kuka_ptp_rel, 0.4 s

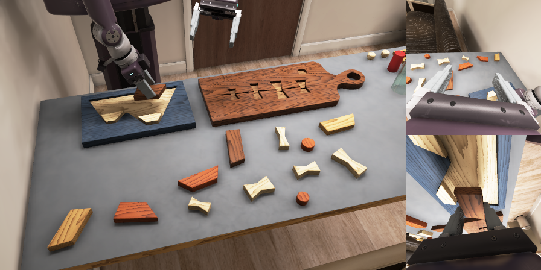R joints -30 10 89 69 100 18 -149, 308 31 100, 6 39 -92, -99 16 0, 46. L joints 33 -11 68 112 -68 -57 -163, 404 205 309, 76 -43 -48, -44 -89 9, 94. Torso joints 882. Base. Camera 1165 -41 828, -64 18 -75, 28 96 -1

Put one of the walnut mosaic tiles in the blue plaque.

R: PTP_REL {A1 -10.23, A2 3.61, A3 0.50, A4 -1.66, A5 13.31, A6 -0.13, A7 -9.08}
R: GRIP(36.4)
L: PTP_REL {A1 -0.07, A2 -0.49, A3 -0.59, A4 0.54, A5 -0.25, A6 0.23, A7 0.59}
SET_torso({t1 -3.4})
